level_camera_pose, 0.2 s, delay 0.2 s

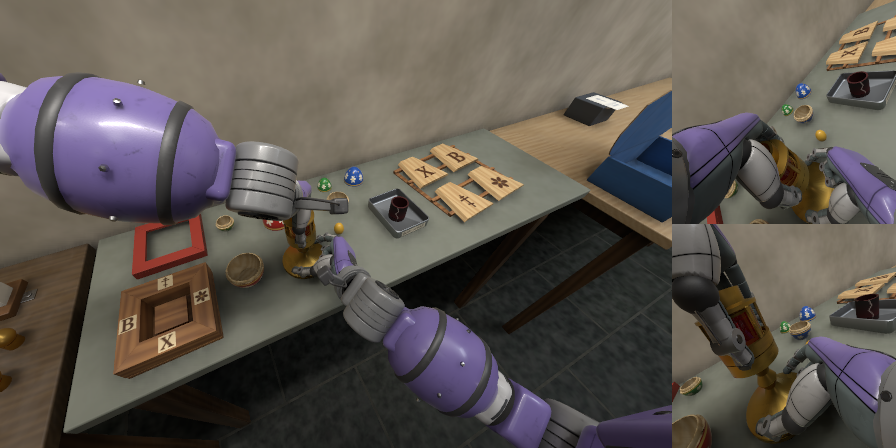R -59 461 313, -75 59 31, 38 -1 93, 49, tips 24 4 124, 18 90 125, 7 45 63, -10 43 56. L -64 367 313, -1 100 0, 1 0 -100, 50, tips 16 -15 124, 21 -80 126, 4 -81 125, -13 -75 122. Base. Head -10 49. Camera 1295, 0 75 66, 100 0 0
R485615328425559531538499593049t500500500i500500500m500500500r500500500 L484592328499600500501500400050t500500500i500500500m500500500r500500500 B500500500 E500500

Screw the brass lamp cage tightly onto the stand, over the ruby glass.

R485618328426560530538500593034t491513500i498486500 L483592328500600499437500422036t502465490i499522496m501514498r501505499
